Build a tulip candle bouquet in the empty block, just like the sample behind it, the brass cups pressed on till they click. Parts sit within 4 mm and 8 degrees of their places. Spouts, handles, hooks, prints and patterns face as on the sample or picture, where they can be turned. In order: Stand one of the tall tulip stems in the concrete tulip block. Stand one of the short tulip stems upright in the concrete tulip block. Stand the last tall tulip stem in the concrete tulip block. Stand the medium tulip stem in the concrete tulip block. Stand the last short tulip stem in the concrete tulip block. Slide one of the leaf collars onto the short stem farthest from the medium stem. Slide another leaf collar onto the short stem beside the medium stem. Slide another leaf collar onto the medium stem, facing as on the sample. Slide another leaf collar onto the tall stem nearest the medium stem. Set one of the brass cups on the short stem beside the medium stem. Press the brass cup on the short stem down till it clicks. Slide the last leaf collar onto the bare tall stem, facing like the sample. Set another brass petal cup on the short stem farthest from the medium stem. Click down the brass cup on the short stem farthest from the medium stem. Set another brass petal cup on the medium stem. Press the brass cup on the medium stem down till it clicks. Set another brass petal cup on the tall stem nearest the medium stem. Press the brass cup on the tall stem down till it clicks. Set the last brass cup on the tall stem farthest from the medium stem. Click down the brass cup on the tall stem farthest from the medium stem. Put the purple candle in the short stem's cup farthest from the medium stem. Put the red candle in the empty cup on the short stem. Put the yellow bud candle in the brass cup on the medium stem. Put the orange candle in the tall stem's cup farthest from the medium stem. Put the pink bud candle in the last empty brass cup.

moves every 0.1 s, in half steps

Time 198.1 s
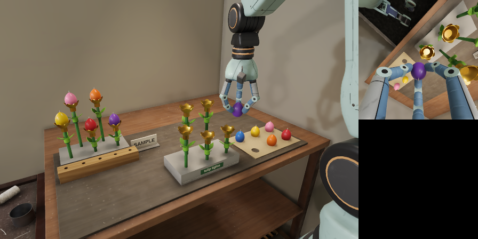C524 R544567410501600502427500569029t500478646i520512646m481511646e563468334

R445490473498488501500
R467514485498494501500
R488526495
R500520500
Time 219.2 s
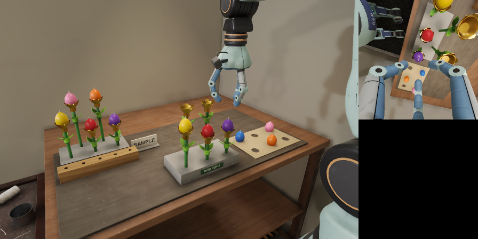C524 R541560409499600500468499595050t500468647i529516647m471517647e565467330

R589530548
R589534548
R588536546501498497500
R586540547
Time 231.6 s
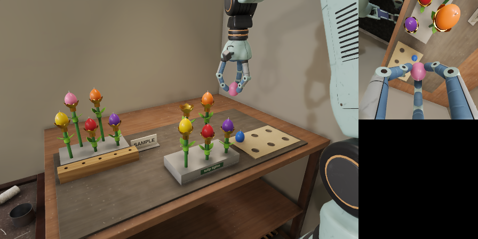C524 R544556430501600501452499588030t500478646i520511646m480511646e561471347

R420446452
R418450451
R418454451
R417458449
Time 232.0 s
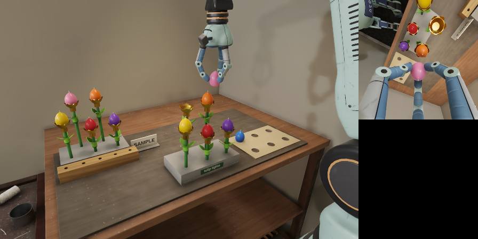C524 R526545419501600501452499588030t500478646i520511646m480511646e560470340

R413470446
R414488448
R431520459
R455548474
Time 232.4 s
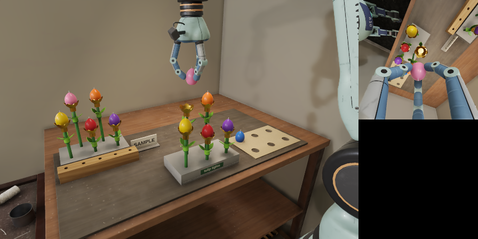C524 R508542408501600501452499588030t500478646i520511646m480511646e558470338

R477552487
R494540497
R502520499
hold
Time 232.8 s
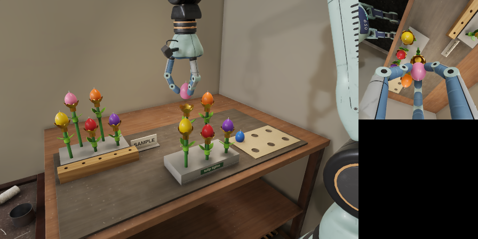C524 R505551406500600501452500588030t500478646i520511646m480511646e557470339

hold
hold
R501518502
R501536502
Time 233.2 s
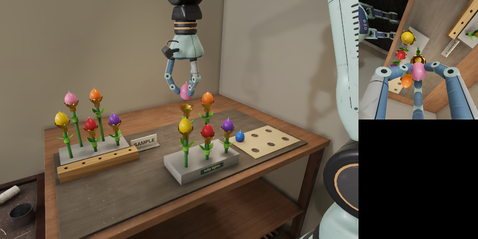C524 R506552406500600500452500588030t500478646i520511646m480511646e557470339

R501540502
R500536500
R500528500
R500520500
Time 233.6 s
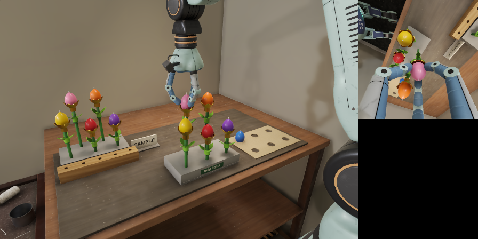C524 R506560407500600500452500588030t500478646i520511646m480511646e556471341

hold
R500502500
hold
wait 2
Rt500505498i493497497m506495497
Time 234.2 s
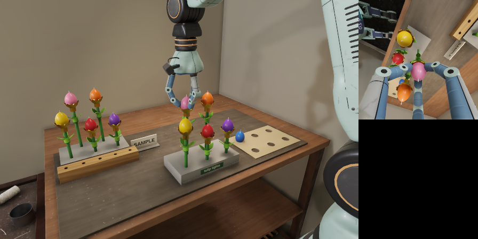C524 R506561407500600501452500588030t500478646i520511646m480511646e556471341

R500500500t500501499i498499499m502499499
Rt500499500i501501500m499501500
Rt500497500i503502500m497502500
Rt500495500i505503500m496503500
R500496500t500489500i509505500m492505500
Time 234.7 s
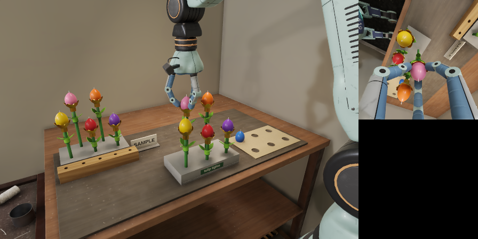C524 R506561407500600500452500588036t500474646i522513646m477513646e556471341

R500480500t500492500i507504500m494504500
R500460500
R500436500t500499500
R500422500t500493501i506503501m494504501
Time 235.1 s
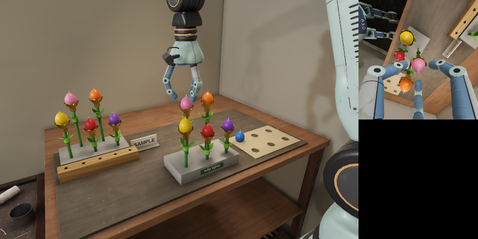C524 R506553407500600501452499588051t500467646i529517646m471517646e557470339

R500414500t500481501i516509501m484509501
R500418500t500470500i526515500m474515500
R500434500500500500500t500464500i532518500m468518500
R500452500t500471500i529517499m471517499
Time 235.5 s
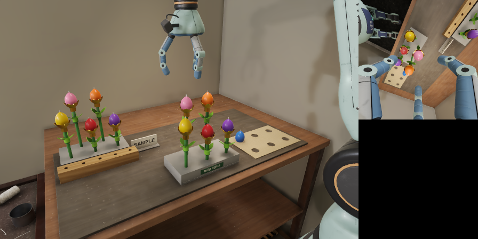C524 R506536407500600501452499588106t500438647i552530648m448530648e559469337

R500474500
Rt500491500
Rt500496500
hold
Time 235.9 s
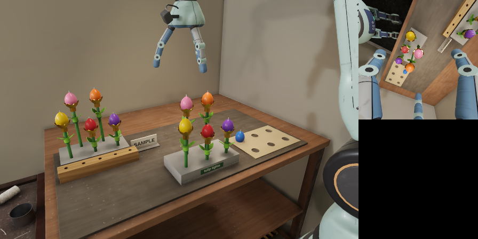C524 R506532407500600501452499588142t500418647i571541647m429541646e559469337

hold
hold
hold
hold
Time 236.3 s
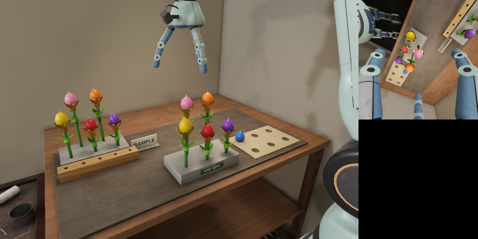C524 R506532407500600501452499588142t500418647i571541647m429541646e559469337

hold
hold
hold
hold
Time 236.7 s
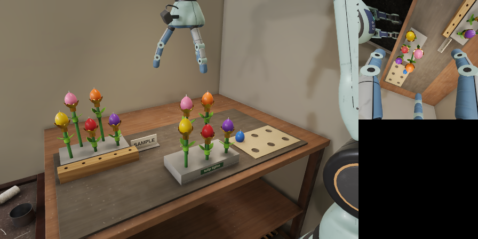C524 R506532407500600501452499588142t500418647i571541647m429541646e559469337

done
